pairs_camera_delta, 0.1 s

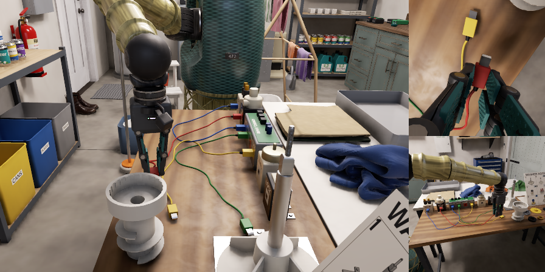R -112 61 701, -2 91 41, -97 7 -21, 18. Base. Camera 1242, 2 -91 -42

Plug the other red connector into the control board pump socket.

position x=+32 y=-44 z=+22 rotation rx=+0.6 ry=-13.5 rz=-6.4 grip=-17 | base forward=+0 left=+0 turn_left=+0.0
